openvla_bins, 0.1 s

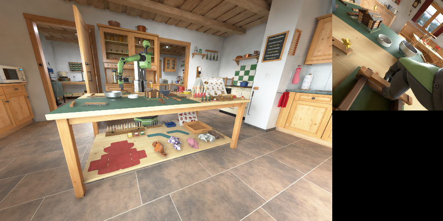R -637 -307 1607, -3 96 29, 37 28 -89, 15, tips 15 31 124, 23 61 125, 6 61 124, -10 43 56. Base. Camera 988, 2 -96 -27

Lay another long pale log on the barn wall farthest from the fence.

129 129 128 127 126 129 1 128 128 128 128 128 128 128 128 128 128 128 128 128 128 128
